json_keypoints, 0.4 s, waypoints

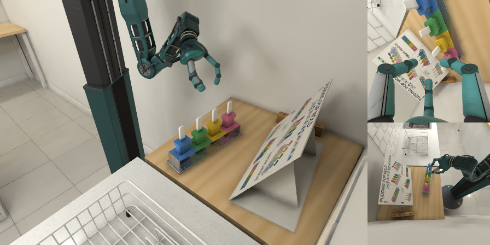R 412 -162 1154, 49 -33 -81, 14 94 -30, 55, tips 0 -35 152, 31 18 152, -31 18 153. Base. Camera 599 -906 1549, -28 76 -59, 95 32 -5
{"arm": {"points": [352.8, -123.2, 1250.6, 406.8, -197.7, 1165.1, 417.1, -127.3, 1142.7], "thumb": [0.0, -35.5, 152.4], "index": [31.1, 17.9, 152.2], "middle": [-30.8, 17.8, 152.5]}, "base": [0.0, 0.0, 0.000]}

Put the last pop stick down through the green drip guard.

{"done": true}
